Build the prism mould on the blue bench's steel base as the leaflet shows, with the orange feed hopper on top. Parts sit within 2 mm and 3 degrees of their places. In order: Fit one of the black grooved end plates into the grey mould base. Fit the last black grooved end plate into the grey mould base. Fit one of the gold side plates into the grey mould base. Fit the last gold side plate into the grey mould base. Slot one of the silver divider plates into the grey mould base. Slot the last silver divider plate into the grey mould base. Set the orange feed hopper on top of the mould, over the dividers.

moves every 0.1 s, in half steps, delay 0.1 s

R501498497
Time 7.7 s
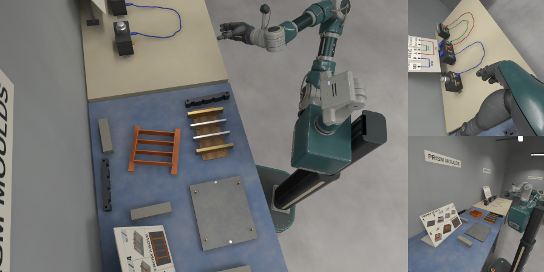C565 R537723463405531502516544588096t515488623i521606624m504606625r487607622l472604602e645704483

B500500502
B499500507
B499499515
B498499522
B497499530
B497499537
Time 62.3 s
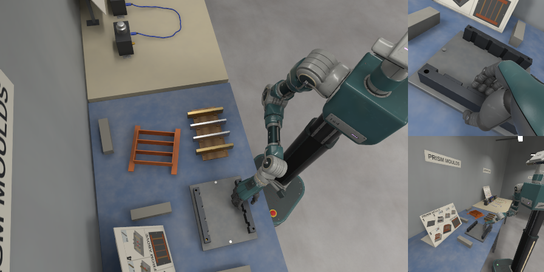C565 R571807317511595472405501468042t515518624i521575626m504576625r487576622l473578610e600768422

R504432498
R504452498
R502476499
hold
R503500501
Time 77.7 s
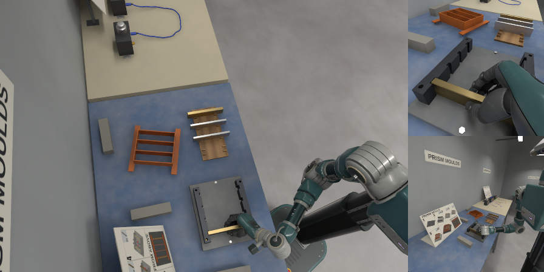C565 R553810293446584491470491595010t517533624i522559625m505558625r488556622l473563609e636770339

Rt499499500i500503500m500503500r500503500l500503500
Rt499495499i500506500m500506500r500507500l500505500
Rt499493500m500507500r500509500l500505500
Rt499495500l500502500
R504498498t499498500r500504500
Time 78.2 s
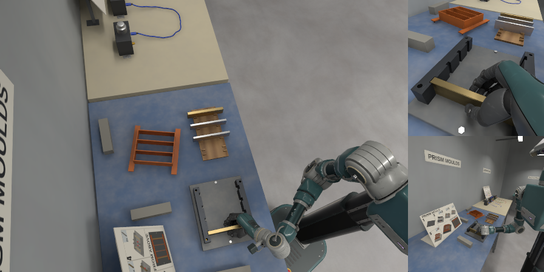C565 R553811293447584490470492595022t516528624i522566625m505565625r488564622l473570609e636770339

Ri499501500
hold
hold
R502470499m499500500
R501440502e493498508
R499418518e489496520
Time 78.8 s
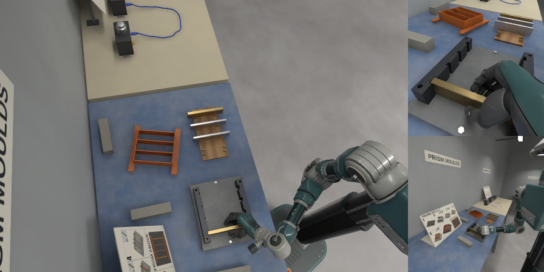C565 R553809293447584490470492595026t515526624i521567625m504567625r488568622l473570609e637770339

R495414537t500498500i500502500m500502500r500502500l499502500e491492533
R490440570498502501500e500484555
R485472594e509474575
R484492606499502503500e518466584
R483496609499502503500e520460583
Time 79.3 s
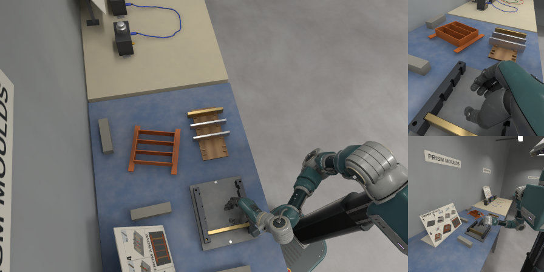C565 R551792306447584490471493595030t515524624i521569625m504569625r488570622l472571609e636767350

R483498609498502501500e523456580
R483498609498502501500e523452575
R482498607498502501500e522450569
R482498607498502501500e522450563
R482500607499502503500e522450558
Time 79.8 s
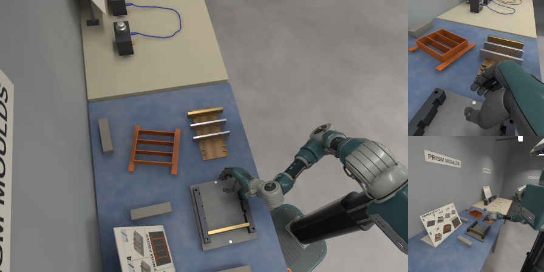C565 R546792336446583489472495596030t515524624i521569625m504569625r488570622l472572609e642755370

R483500609499502503500e519448553
R481498609498502501500e516450545
R480498607498502501500e514452540
R482498607498502501500e509456535
R482498607498502501500e506458532
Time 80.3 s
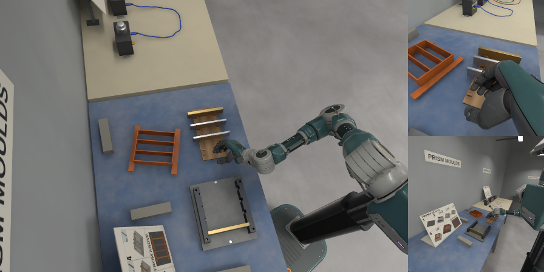C565 R540792365445583488473497596030t515524624i521569625m504569625r488570622l472572609e647742384

R480498607499502503500e503464525
R480500607499502503500e504484509
R480498607498504501500e505502498
R482498607498504501500e496504500
R482498607e486500504
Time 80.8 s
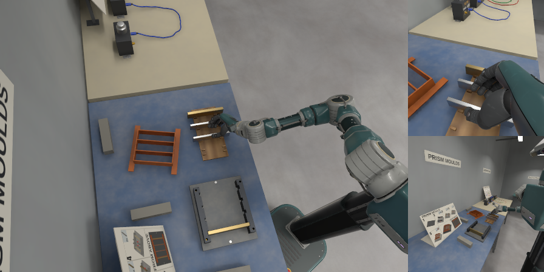C565 R535792395444582487475499597030t515524624i521569625m504569625r488570622l472572609e649735388

R482502607499502503500e477496508
R481512599e467490510
R484524586
R490536555500502500500
R495542524
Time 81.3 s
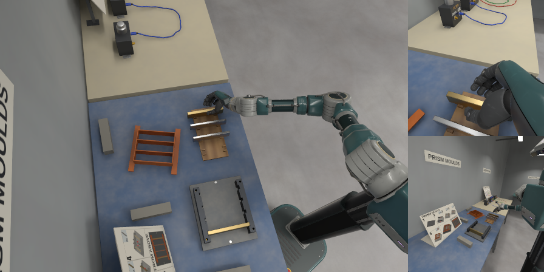C565 R530795422443581486476500597030t515524624i521569625m504569625r488570622l472572609e643733391

R499530503
hold
hold
hold
hold
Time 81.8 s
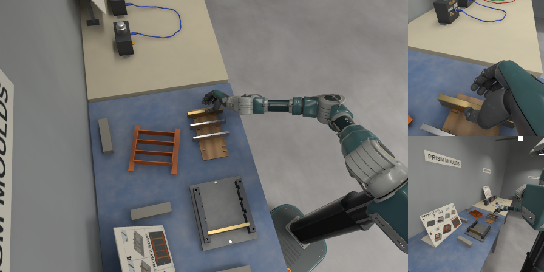C565 R530801425443581486477500597030t515524624i521569625m504569625r488570622l472572609e640735389

hold
R498498496
R498498495
hold
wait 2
R501516497
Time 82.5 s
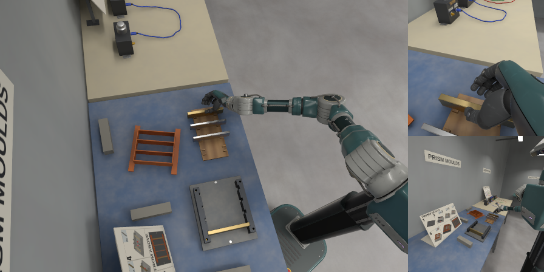C565 R530801425443581486477500597030t515524624i521569625m504569625r488570622l472572609e640735389

R504532498
R503540497
R501536497
R501534497
R501530497
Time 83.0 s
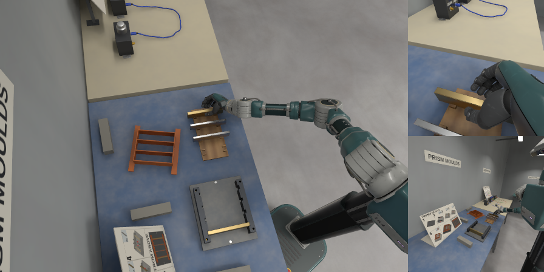C565 R530808425443581486477500597030t515524624i521569625m504569625r488570622l472572609e638740386

R501518497e486506498
hold
hold
Rt500502500i500497500m500498500r500497500l500497500
Rt500504500i500495500m500495500r500494500l500494500
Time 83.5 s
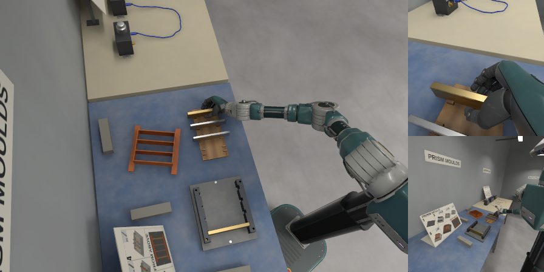C565 R530813425443581486477500597030t515524624i521569625m504569625r488570622l472572609e637742385

Ri500495500
Rt500503500i500495500m500495500r500494500l500495500
Rt500503500i500495500m500495500r500494500l500495500
Ri500495500m500495500r500494500l500501500
Rt500503500i500495500m500495500r500494500
